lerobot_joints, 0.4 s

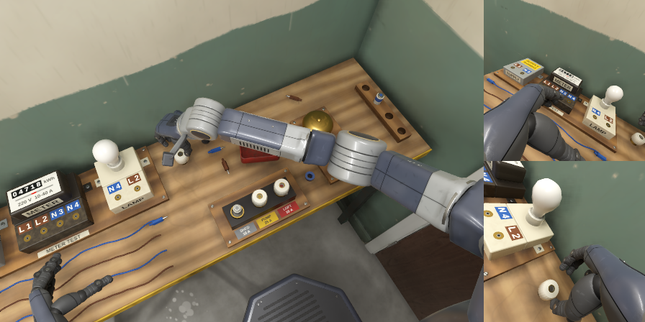R joints -13 58 -50 45 29 -55 19, 620 125 85, 0 0 -100, 87 50 0, 50, tips 14 15 124, 24 79 125, 6 80 125, -10 40 66, -21 39 59. L joints -59 -8 120 110 60 -78 12, 401 402 171, 56 -60 -57, -73 -69 0, 96, tips 15 12 123, 21 -106 124, 4 -106 125, -13 -107 122, -28 -104 102. Torso joints 679. Base. Camera 169 142 854, 39 -17 -90, -45 -89 -2
{"right_j1.pos": -12.9, "right_j2.pos": 58.5, "right_j3.pos": -49.9, "right_j4.pos": 45.0, "right_j5.pos": 29.4, "right_j6.pos": -55.4, "right_j7.pos": 19.2, "right_grip.pos": 52, "right_thumb_x.pos": 14.4, "right_thumb_y.pos": 14.9, "right_thumb_z.pos": 124.4, "right_index_x.pos": 23.7, "right_index_y.pos": 79.2, "right_index_z.pos": 124.9, "right_middle_x.pos": 6.0, "right_middle_y.pos": 79.7, "right_middle_z.pos": 125.3, "right_ring_x.pos": -9.7, "right_ring_y.pos": 40.5, "right_ring_z.pos": 66.1, "right_little_x.pos": -21.4, "right_little_y.pos": 39.2, "right_little_z.pos": 59.4, "left_j1.pos": -59.2, "left_j2.pos": -7.8, "left_j3.pos": 119.7, "left_j4.pos": 109.9, "left_j5.pos": 60.4, "left_j6.pos": -78.4, "left_j7.pos": 11.7, "left_grip.pos": 100, "left_thumb_x.pos": 15.0, "left_thumb_y.pos": 12.0, "left_thumb_z.pos": 123.1, "left_index_x.pos": 21.1, "left_index_y.pos": -105.7, "left_index_z.pos": 124.2, "left_middle_x.pos": 4.0, "left_middle_y.pos": -106.2, "left_middle_z.pos": 125.3, "left_ring_x.pos": -12.6, "left_ring_y.pos": -106.9, "left_ring_z.pos": 121.5, "left_little_x.pos": -28.1, "left_little_y.pos": -104.4, "left_little_z.pos": 102.2, "t1.pos": 679.2, "forward.pos": 0.0, "left.pos": 0.0, "turn_left.pos": 0.0}

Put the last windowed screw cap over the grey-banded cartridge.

{"right_j1.pos": -14.5, "right_j2.pos": 56.4, "right_j3.pos": -49.7, "right_j4.pos": 40.0, "right_j5.pos": 28.6, "right_j6.pos": -49.6, "right_j7.pos": 18.5, "right_grip.pos": 46, "right_thumb_x.pos": 15.4, "right_thumb_y.pos": 20.9, "right_thumb_z.pos": 124.4, "right_index_x.pos": 23.7, "right_index_y.pos": 75.2, "right_index_z.pos": 125.9, "right_middle_x.pos": 6.0, "right_middle_y.pos": 74.7, "right_middle_z.pos": 125.2, "right_ring_x.pos": -9.8, "right_ring_y.pos": 40.6, "right_ring_z.pos": 65.5, "right_little_x.pos": -20.8, "right_little_y.pos": 38.6, "right_little_z.pos": 59.6, "left_j1.pos": -59.2, "left_j2.pos": -7.8, "left_j3.pos": 119.7, "left_j4.pos": 109.9, "left_j5.pos": 60.4, "left_j6.pos": -78.4, "left_j7.pos": 11.7, "left_grip.pos": 100, "left_thumb_x.pos": 15.0, "left_thumb_y.pos": 11.9, "left_thumb_z.pos": 123.1, "left_index_x.pos": 21.1, "left_index_y.pos": -105.6, "left_index_z.pos": 124.2, "left_middle_x.pos": 4.0, "left_middle_y.pos": -106.2, "left_middle_z.pos": 125.3, "left_ring_x.pos": -12.6, "left_ring_y.pos": -106.9, "left_ring_z.pos": 121.5, "left_little_x.pos": -28.2, "left_little_y.pos": -104.4, "left_little_z.pos": 102.2, "t1.pos": 679.2, "forward.pos": 0.0, "left.pos": 0.0, "turn_left.pos": 0.0}
